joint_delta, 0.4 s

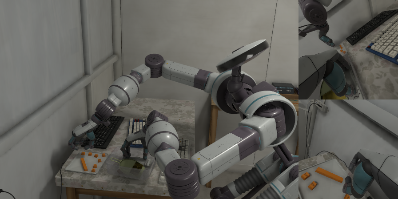R joints -40 143 60 91 59 -43 67, 921 -138 64, 10 1 -99, 99 13 10, 14, tips 24 35 133, 26 83 135, 8 54 93. L joints 110 30 -84 123 43 -82 70, 636 -85 44, -1 0 -100, -93 38 0, 69, tips 21 -11 154, 30 -100 156, 6 -100 156. Torso joints 288. Base. Camera 751 1325 873, -12 -93 -34, -99 12 1

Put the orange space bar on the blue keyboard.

R407533610463528416440501t500500500i500499501m500500500 L500499501500500499499509t501502499i500493498m500493498 B500500500
